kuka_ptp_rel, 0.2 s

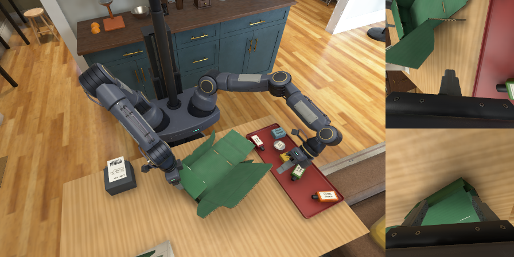R joints -9 28 2 102 -13 52 -65, 455 -126 93, 0 18 -98, -100 10 2, 90. L joints 41 63 64 50 -30 89 1, 599 277 109, -2 -68 -73, 1 73 -68, 0. Torso joints 428. Base. Camera 849 -153 901, -60 17 -78, 35 93 -6

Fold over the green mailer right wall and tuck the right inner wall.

R: PTP_REL {A1 -1.23, A2 -1.70, A3 0.57, A4 0.48, A5 -0.58, A6 1.29, A7 0.06}
R: GRIP(49.8)
L: GRIP(0.5)
